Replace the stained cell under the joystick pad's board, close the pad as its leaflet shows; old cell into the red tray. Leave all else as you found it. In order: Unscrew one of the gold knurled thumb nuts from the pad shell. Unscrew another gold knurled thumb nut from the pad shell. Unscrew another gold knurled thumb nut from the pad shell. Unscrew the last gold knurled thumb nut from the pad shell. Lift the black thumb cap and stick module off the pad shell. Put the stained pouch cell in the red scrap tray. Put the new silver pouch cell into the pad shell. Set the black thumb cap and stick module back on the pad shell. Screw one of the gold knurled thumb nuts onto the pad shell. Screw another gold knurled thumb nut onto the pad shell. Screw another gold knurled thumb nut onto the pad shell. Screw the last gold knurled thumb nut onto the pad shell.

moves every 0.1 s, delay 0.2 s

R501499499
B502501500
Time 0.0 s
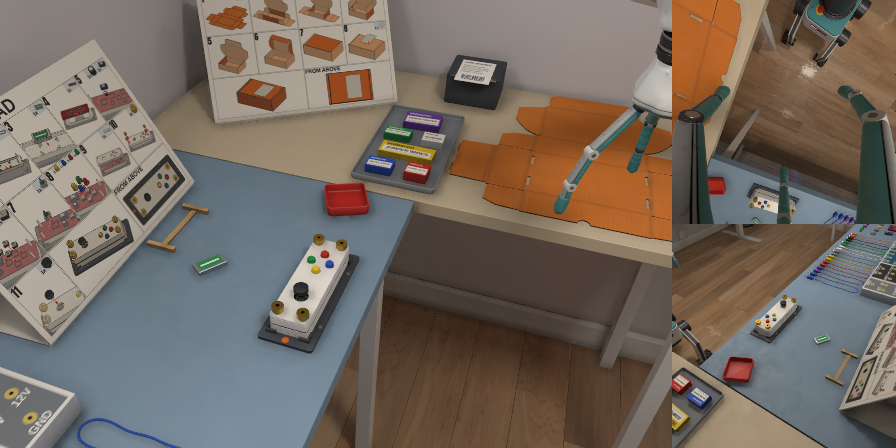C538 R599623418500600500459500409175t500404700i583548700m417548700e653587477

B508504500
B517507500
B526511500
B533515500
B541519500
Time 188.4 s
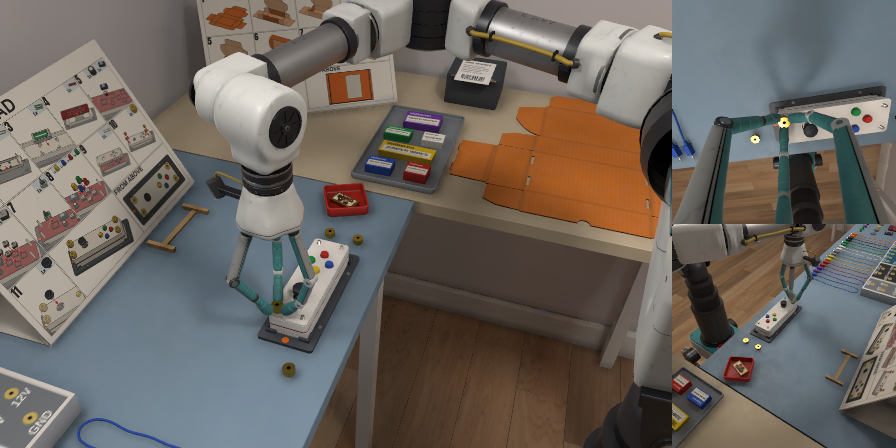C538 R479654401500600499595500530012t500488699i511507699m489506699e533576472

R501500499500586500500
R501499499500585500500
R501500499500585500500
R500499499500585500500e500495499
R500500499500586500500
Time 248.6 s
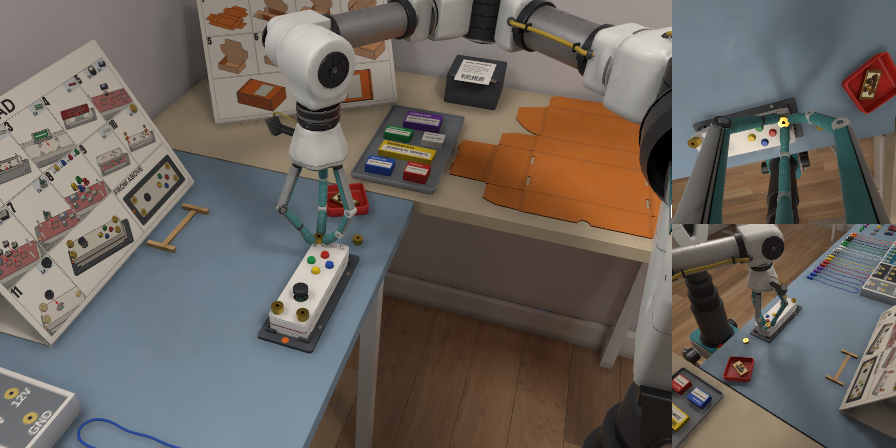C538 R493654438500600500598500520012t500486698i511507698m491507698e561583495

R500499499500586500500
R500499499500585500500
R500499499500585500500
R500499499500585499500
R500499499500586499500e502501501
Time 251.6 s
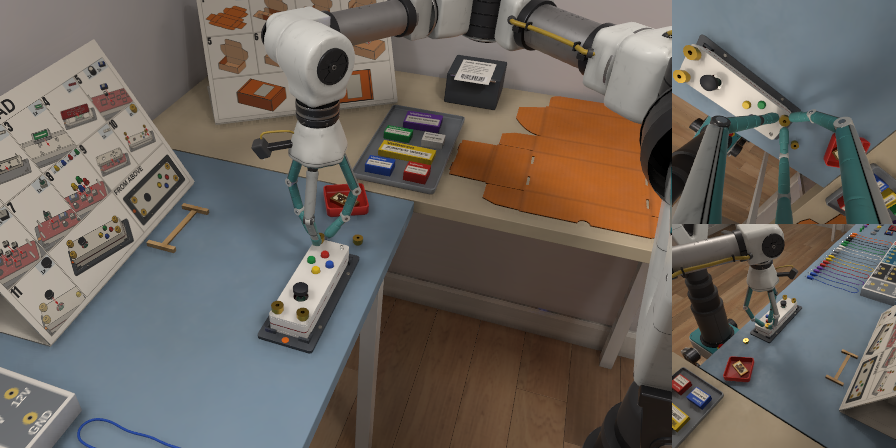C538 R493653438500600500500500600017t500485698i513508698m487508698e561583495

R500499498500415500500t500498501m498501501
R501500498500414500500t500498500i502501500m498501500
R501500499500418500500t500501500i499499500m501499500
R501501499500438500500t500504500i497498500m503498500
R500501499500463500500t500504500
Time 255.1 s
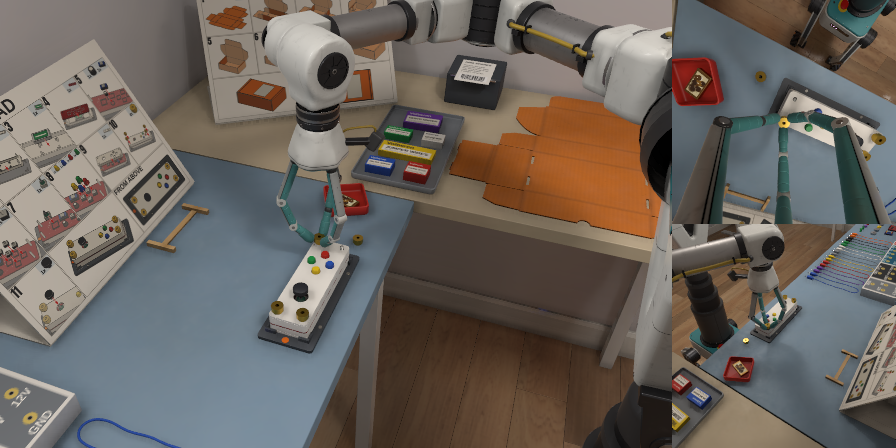C538 R493654438500600500444500417014t500487698i512506698m488506699e561585495

Rt500498500i501501500m498501500
R501498498i501501500
hold
Rt500499500i501501500m499502500
Rt500498501i502502501
R500499499m498502501
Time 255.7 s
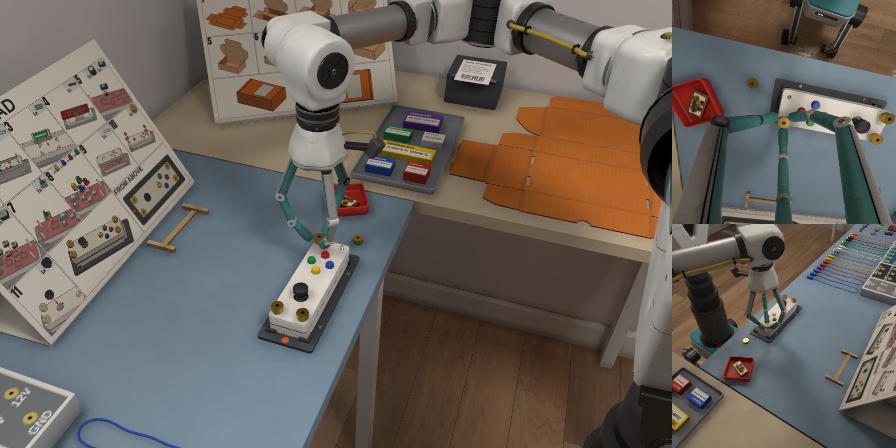C538 R493654438500600500437500423020t500483698i514508699m485508699e561585495

R500498499500487500500
R500498499500463500500t500499500e501497501
R500497499500440500500
R500497499500425500500
R501497499501418500500
R501498499501416500500
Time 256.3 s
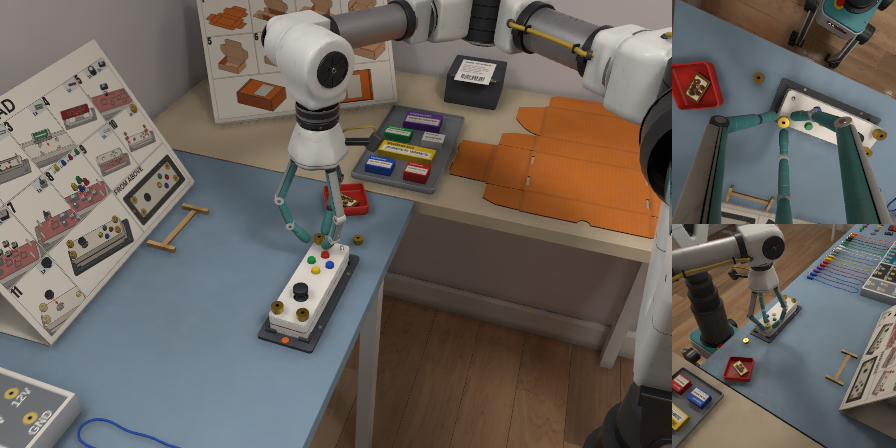C538 R493654438500600500470500405024t500481699i516509699m484509700e561584495

R501498498501415500500e502498501
R501499498500415500500
R500499499500414500500
R500499499500414500500
R500499499500414500500
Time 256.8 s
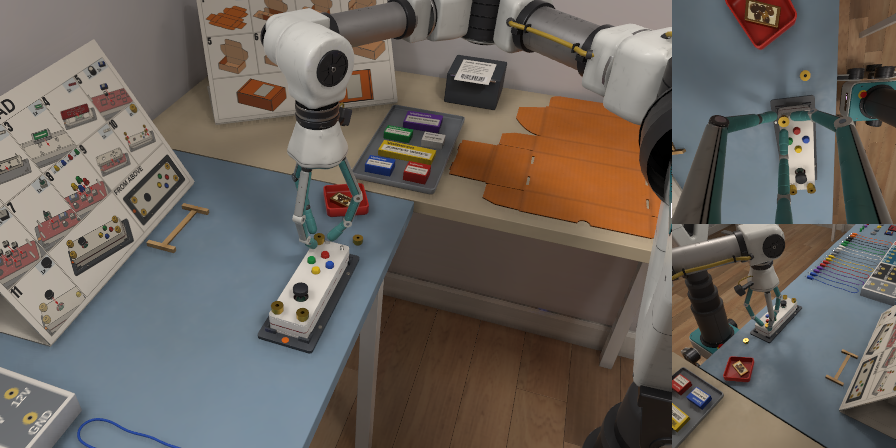C538 R493653438500600500571500430024t500481699i516509699m484509700e561584495

R501498499500415500500e502499501
R501498498500415500500
R501498499500415501500
R501499499500414501500
R500499499500414500500
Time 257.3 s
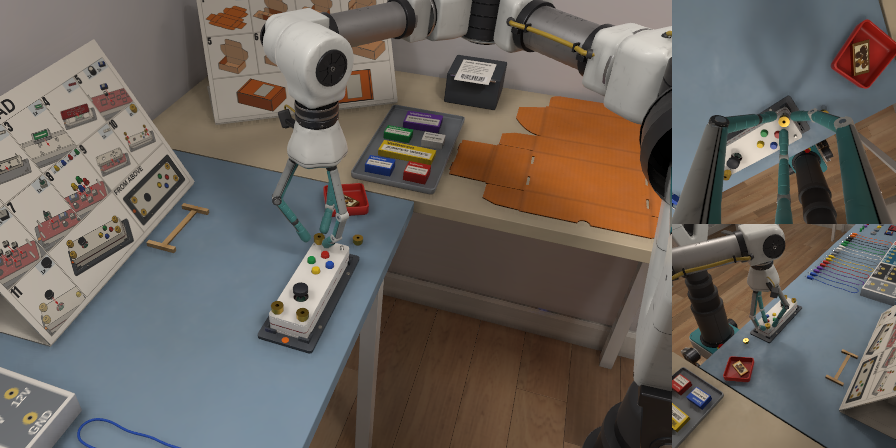C538 R493653438500600500594500533024t500481699i516509699m484509700e561583495

R500499499500414500500e501499501
R500498498500415500500
R500498499500415500500
R501498499500415500500
R501499499500415500500
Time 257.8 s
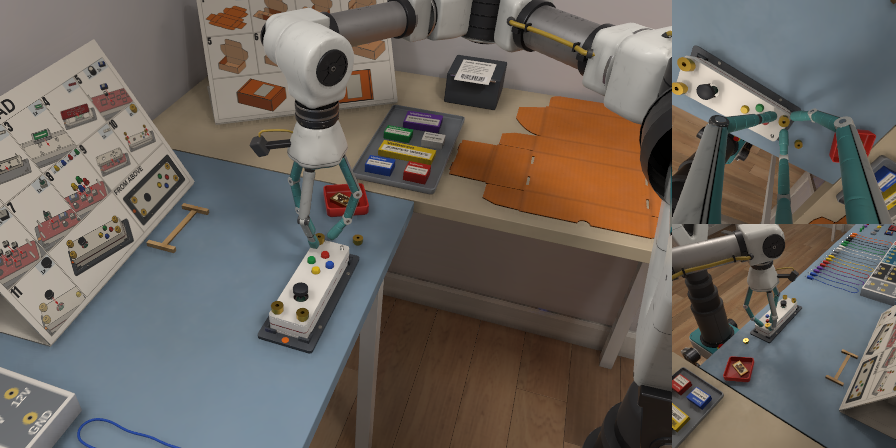C538 R493653438500600500511500599024t500481699i516509699m484509700e561583495

R501499499500415500500e502500501
R501500499500414500500
R500500499500414500500
R500501498500427500500t500504500i496498500m505497500
R500502498500451500500
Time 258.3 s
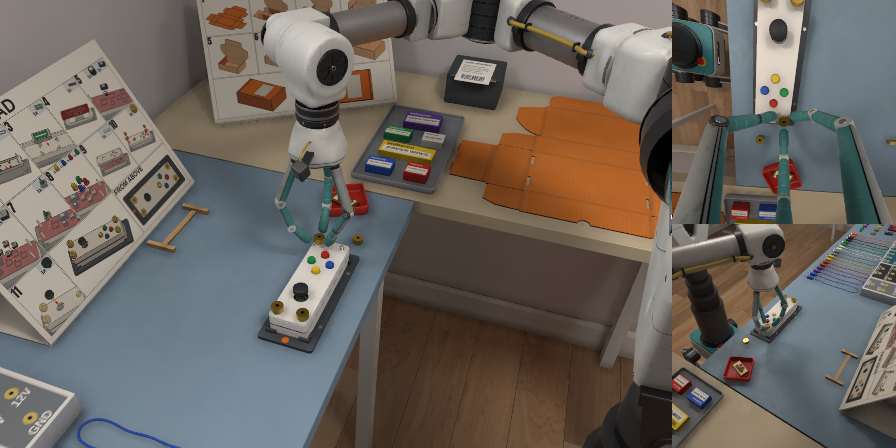C538 R493653438500600500415500553024t500481699i516509699m484509700e561583495

R501502498500474500500t500504500i496498500m505497500
R501501499500489500500t500504500i497498500m503499500
R501500499500509500500t500503499i496497498m505497498
R501500499500535500500t500506497i491495496m511494495e502499501
R500500499500560500500i491495496
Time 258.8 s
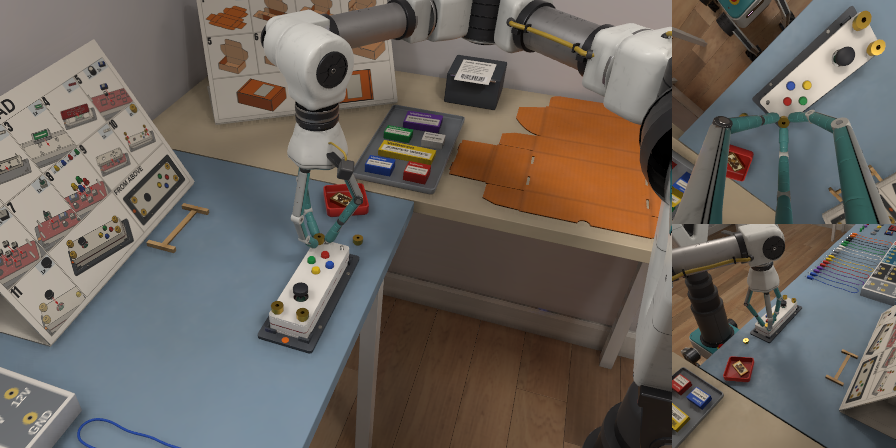C538 R493654438500600500400500502015t500486699i512507700m488507700e561584495

R500499499500575500500t500505498i490496497m509494496
R501499499500582500500
R501499498500584500500t500506498i488496496m510492496
R501499498500585500500t500508498i487496496m511492496e502500501
R501499498500585500500i486495495m512491495
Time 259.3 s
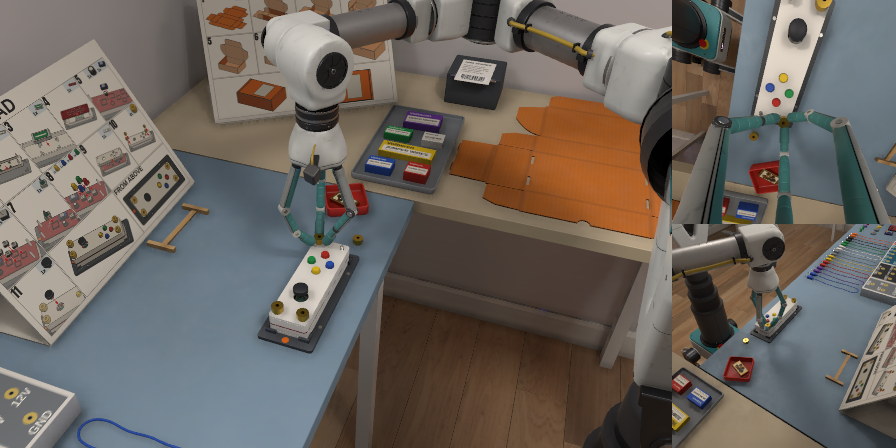C538 R493654438500600500431500573013t500487698i512505699m490507699e561584495

R501499498500586500500
R501499499500586500500
R501499499500586500500m512490495
R501499499500586499500e501501501
R500499498500586500500
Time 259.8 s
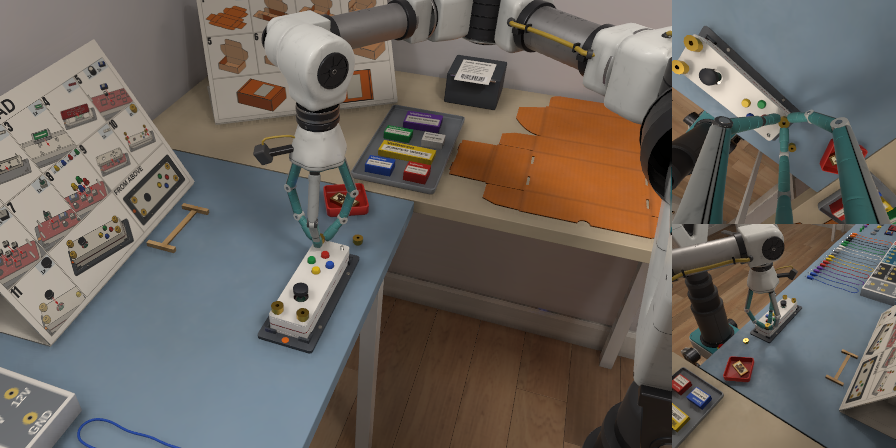C538 R493654438500600500535500594012t500487698i511506699m489507699e561584495

R500499498500586500500
R500499498500585500500
R500499498500585500500
R500499498500585500500i485496495e502500501
R500499498500586500500
